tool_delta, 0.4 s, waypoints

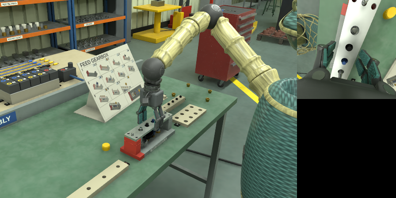R 34 608 1040, 0 100 0, -81 0 59, 70. Base. Camera 1527, 2 44 90, 100 -4 0

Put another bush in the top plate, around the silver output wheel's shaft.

R469510449500500500472 B500500500
